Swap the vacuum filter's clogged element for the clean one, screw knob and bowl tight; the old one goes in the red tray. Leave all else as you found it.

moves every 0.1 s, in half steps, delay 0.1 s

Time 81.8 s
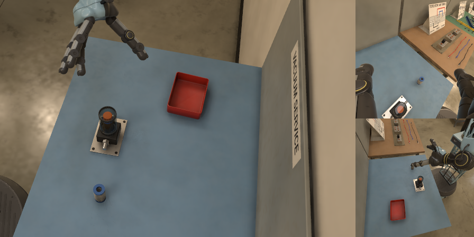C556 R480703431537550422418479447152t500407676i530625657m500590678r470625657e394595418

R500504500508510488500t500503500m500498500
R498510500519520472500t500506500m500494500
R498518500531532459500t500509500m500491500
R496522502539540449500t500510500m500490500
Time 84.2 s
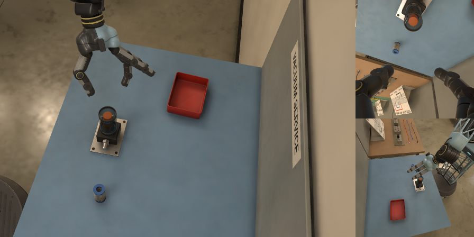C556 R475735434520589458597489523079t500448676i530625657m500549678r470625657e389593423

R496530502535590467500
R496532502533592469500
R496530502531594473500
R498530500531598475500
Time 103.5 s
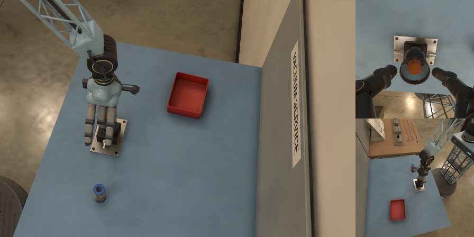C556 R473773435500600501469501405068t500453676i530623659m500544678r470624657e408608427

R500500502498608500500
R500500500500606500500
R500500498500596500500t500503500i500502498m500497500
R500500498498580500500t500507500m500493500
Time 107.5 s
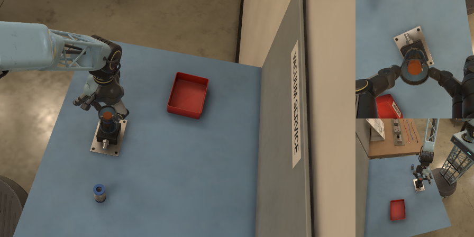C556 R473772436500600500409500540050t500462675i530603673m500536678r470596676e428626363

R500496498500412500500
R500498500500412500500e509532462
R500498500500414500500
R500498500500418500500
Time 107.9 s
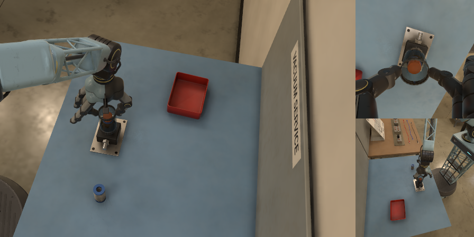C556 R473772435500600500403500474050t500462675i530603673m500536678r470596676e430632355

R500498500500426500500e507528472
R500500500500442500500
R500500498500470500500
hold
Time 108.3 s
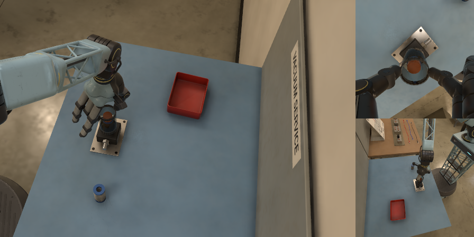C556 R473772435500600500423500437050t500462675i530603673m500536678r470596676e431637350

hold
hold
R500486500
R500468500500502500500
R498448500500514498500
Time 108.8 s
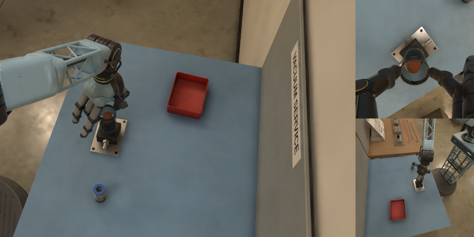C556 R473771435500600500422500437050t500462675i530603673m500536678r470596676e430636350

R498434500500532500500
R500430500500560500500e466446509
R502434500500584500500
R504440498500594502500
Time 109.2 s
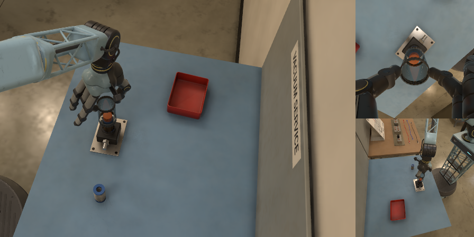C556 R473756435501600500406501467050t500462675i530603673m500536678r470596676e422622353

R506448494500596502500
R514462486500598500500
R522476481500600500500e477464527
R533492473500600500500
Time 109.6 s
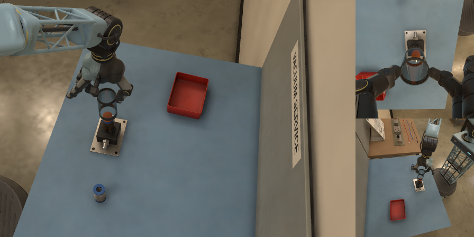C556 R475746433500600500408500540050t500462675i530603673m500536678r470596676e415611360

R541508465500600500500
R547520459500600500500
R551528455500600500500
R557538449500600500500e520516518
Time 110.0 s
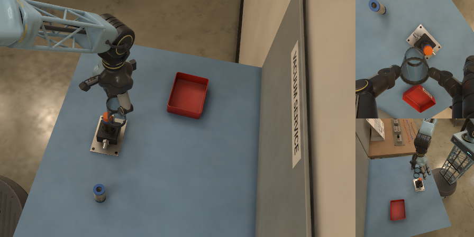C556 R484749425500600500462500593050t500462675i530603673m500536678r470596676e415610366

R559542447500602500500e526522517
R559544445500602498500e528524521
R559546447500600498500
R557548449500600500500
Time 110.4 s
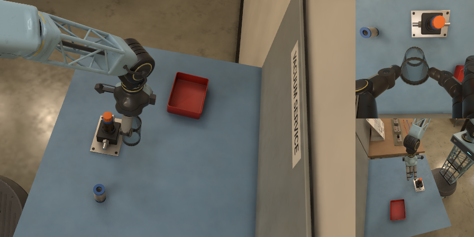C556 R496757415499600500529500596050t500462675i530603673m500536678r470596676e420614369

R557548449500600500500
R553554453498594498500
R547558459498584498500
R535564471500558498500
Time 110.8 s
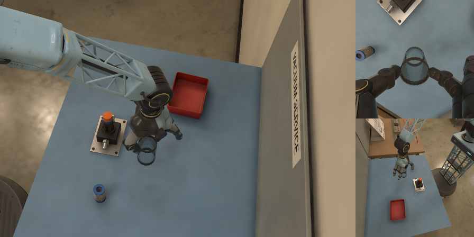C556 R508768404499600500587501550050t500462675i530603673m500536678r470596676e427622374

R520566480500528498500
R508558490498508498500e524538499
R502546500500502498500t500521495i500505497m500468490r500499500e516528498
R498530500t500509498i500502499m500486497e510516500
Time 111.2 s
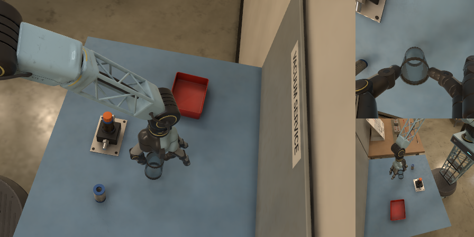C556 R514783400500600500597500523050t500462675i530603673m500536678r470596676e435633376

R498516500t500499500i500499500m500500501r500501500e504508502
Ri500498501m500501500r500501500e502502500
Rt500499500
R500500500m500500499
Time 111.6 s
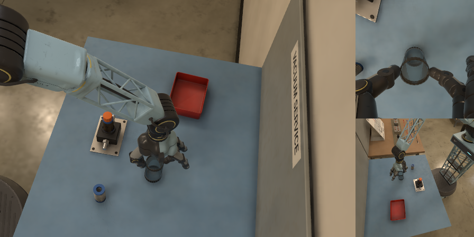C556 R514786400500600500597500523055t500460676i530603673m500538678r470596676e436634376

Rt500498500i500503498m500501500r500503498
Rt500494500i500506496m500506500r500509495
Rt500489500i500514491m500510500r500517490
Rt500489500i500514490m500510500r500520488
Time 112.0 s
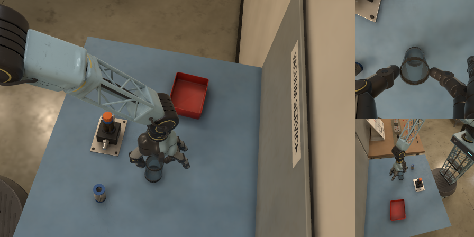C556 R514786400500600500597500523061t500457676i530607671m500541678r470601673e436634376

Rt500493500i500513490r500517488
Ri500509493r500511491
R500492500500512500500i500506495r500507494
R500480500500530500500
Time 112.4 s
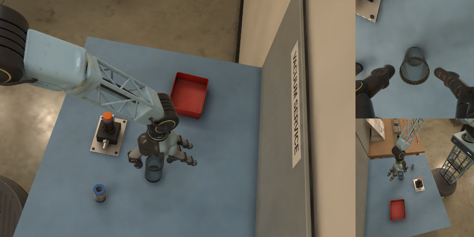C556 R514786400500600500598500522077t500449676i530622659m500549678r470621660e435634377

R496466502500554500500i500502498
R490456508500580500500
R482454518500594500500
R469464529500594502500i500502498
